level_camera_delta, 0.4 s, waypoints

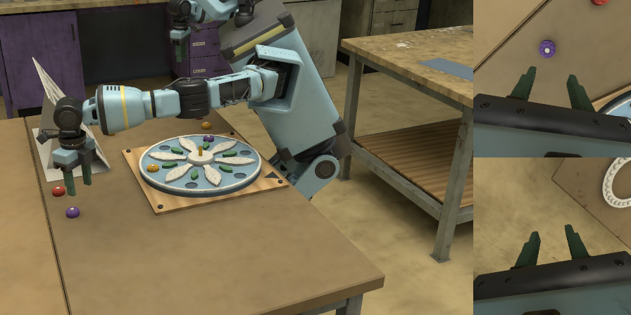R -223 692 2259, 0 100 0, -28 0 -96, 43. L -408 745 1276, 1 100 1, 44 -1 90, 53. Base. Camera 835, 1 46 89, 100 -1 0

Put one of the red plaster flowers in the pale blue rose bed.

R501500500500500500500 L501499500500500500500 B503500421
